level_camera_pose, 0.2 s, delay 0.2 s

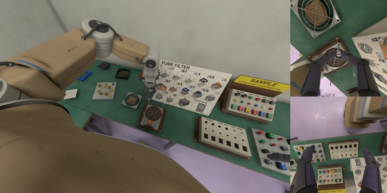R 440 333 -19, 0 100 0, -88 0 47, 126, tips 0 -74 146, 0 74 147. L 25 544 363, 0 100 -1, 76 1 65, 8, tips 0 13 145, 0 -12 146. Base. Head 28 55. Camera 645, 0 82 57, 100 0 0
R610583245500600500412500547126t500500500i500500500 L506636341500600499576501565008t500500500i500500500 B500500500 E500500

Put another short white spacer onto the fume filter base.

L506640340500600499576501565000t500490496i500514494
